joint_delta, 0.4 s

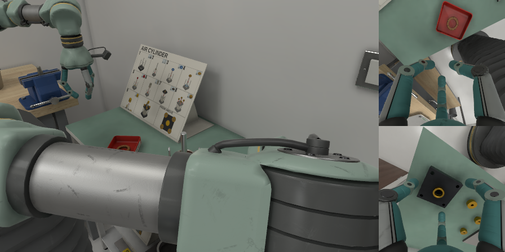R joints 93 62 -122 101 -114 72 113, 441 -396 34, -1 0 -100, 5 100 0, 102, tips 0 -59 147, 51 30 147, -51 29 147. L joints 100 56 -93 122 -119 111 -60, 411 258 219, -1 0 -100, 0 -100 0, 34, tips 0 25 146, 21 -13 147, -22 -13 147. Torso joints 388. Base. Camera 81 -571 566, 60 63 -50, 71 -70 -3

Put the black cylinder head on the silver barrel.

R471493504486496474510501t500500500i500500500m499500500 Lt500500501i500500500m500500500 B500500500
